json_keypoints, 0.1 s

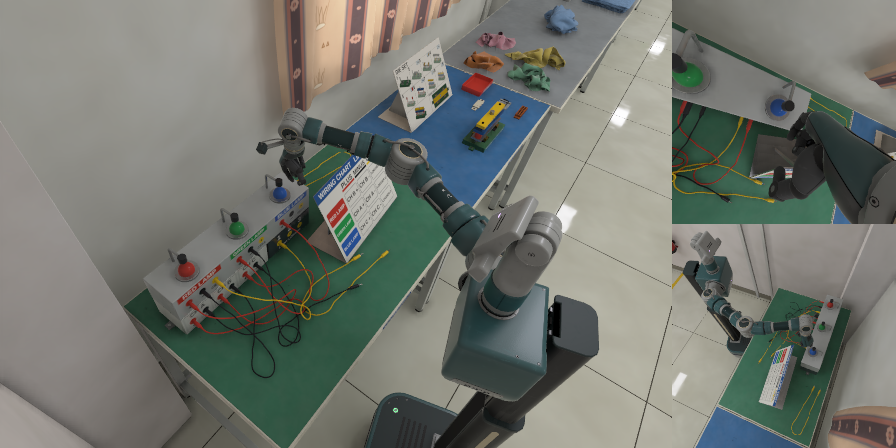R 644 -345 308, -45 22 -87, 69 -53 -49, 28, tips 16 17 107, 16 77 107, 6 43 74, -10 40 66, -22 39 59. Base. Camera 234 533 1249, 19 -62 -76, -94 -35 5
{"arm": {"points": [698.0, -371.2, 411.9, 627.8, -332.0, 319.6, 660.6, -357.5, 296.2], "thumb": [16.0, 17.2, 106.8], "index": [16.1, 76.5, 107.3], "middle": [6.2, 43.3, 74.3], "ring": [-9.6, 39.9, 65.7], "little": [-21.6, 39.3, 59.4]}, "base": [0.0, 0.0, 0.000]}

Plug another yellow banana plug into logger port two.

{"arm": {"points": [698.3, -371.2, 411.6, 628.1, -332.1, 319.4, 660.8, -357.5, 296.0], "thumb": [15.9, 17.1, 106.7], "index": [16.0, 76.6, 107.2], "middle": [6.2, 43.4, 74.4], "ring": [-9.7, 39.8, 65.7], "little": [-21.4, 39.4, 59.5]}, "base": [-14.5, -45.5, 0.000]}
